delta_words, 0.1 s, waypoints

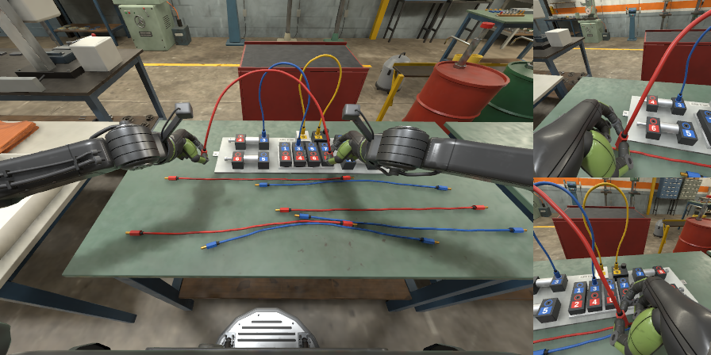R 175 377 404, -47 84 25, 47 0 88, 3, tips 20 34 107, 21 58 108, 7 46 62, -10 43 55, -22 42 50. L -168 376 406, 48 84 26, 47 0 -88, 3, tips 18 -33 107, 20 -58 108, 7 -45 62, -10 -43 55, -22 -43 50. Base. Head 0 49. Camera 527, 0 76 66, 100 0 0

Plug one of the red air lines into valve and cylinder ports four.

R right 3 up 1 near 1 tipaway 0 close 3t501512494i500490494m500500500r500499501l501499501 L right 3 up 1 near 2 tipaway 0 close 3t501489494i501511493m500500500r500500500l501500500 B499500500
